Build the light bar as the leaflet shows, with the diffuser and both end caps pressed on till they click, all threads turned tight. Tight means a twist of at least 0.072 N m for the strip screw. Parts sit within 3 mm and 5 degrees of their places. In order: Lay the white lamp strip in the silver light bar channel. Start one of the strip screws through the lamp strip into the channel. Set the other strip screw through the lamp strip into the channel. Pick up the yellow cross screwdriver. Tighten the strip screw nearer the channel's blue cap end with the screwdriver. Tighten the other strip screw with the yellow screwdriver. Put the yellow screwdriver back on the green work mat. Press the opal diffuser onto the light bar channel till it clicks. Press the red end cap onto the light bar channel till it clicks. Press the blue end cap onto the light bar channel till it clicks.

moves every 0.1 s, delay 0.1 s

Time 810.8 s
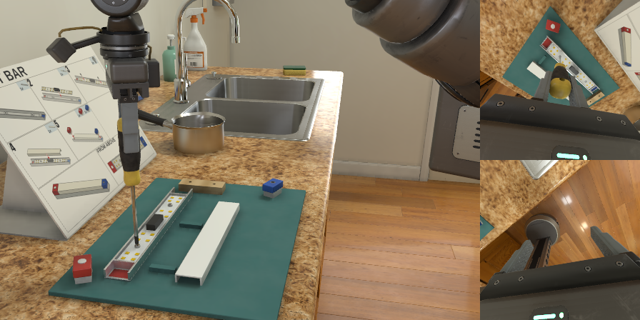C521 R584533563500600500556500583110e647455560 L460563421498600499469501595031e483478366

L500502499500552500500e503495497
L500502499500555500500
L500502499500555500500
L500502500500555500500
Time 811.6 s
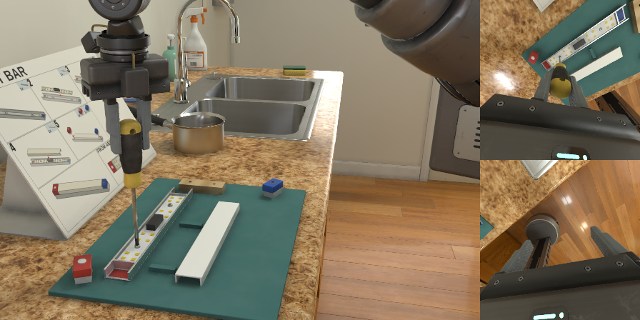C521 R584533563500600500556500583110e647455560 L460563421498600501591501542031e484476365

L499502499500555499500
L500502500500555500500e498504499
L500502500500555500500
L500502500500551500500
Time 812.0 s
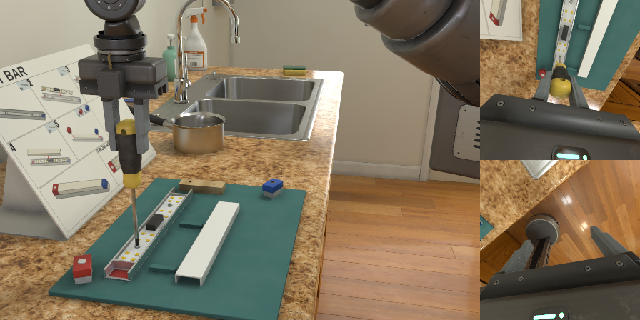C521 R584533563500600500556500583110e647455560 L460563421500600502594501466031e484477365

L500502500500534499500
hold
hold
hold
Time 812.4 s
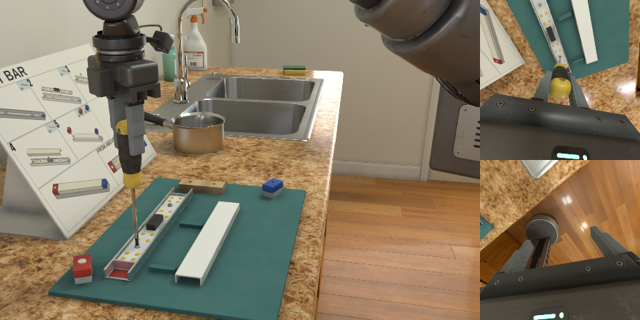C521 R584533563500600500556500583110e647455560 L460563421501600502568501427031e484476365

L500500500501499500500
L500498499501497500500
L500493500
L500488502500498500500
